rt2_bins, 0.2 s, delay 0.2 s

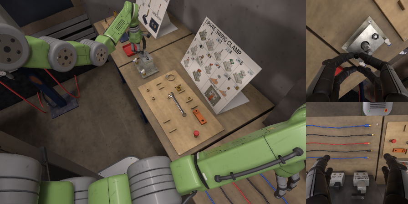R 561 -319 270, 0 0 -100, 0 100 0, 126, tips 18 -74 147, 18 74 147, -18 74 147, -18 -74 147. L 535 514 102, 0 0 -100, -74 -67 0, 9, tips 18 11 145, 18 -14 146, -18 -6 144, -18 7 143. Base. Camera 299 -316 817, 15 53 -83, 88 -46 -14

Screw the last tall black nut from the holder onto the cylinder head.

0 128 128 128 128 128 128 0 128 128 128 128 128 128 128 128 128 128 128 128 135 128 128 128 128 37 255 128 128 128 128 128 128 128 128 128 128 128 128 128 128 128
